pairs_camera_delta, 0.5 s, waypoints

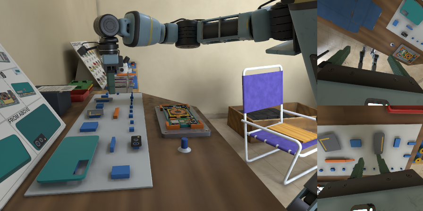R -165 -57 778, 1 95 30, -31 -28 91, 38. L 92 -126 207, 1 96 30, -35 -27 90, 110. Base. Camera 226, -1 -96 -30

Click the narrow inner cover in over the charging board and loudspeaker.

R: position x=-35 y=+8 z=+27 rotation rx=+0.1 ry=+11.3 rz=+3.7 | L: position x=+0 y=+0 z=+0 | base forward=+0 left=+0 turn_left=+0.0
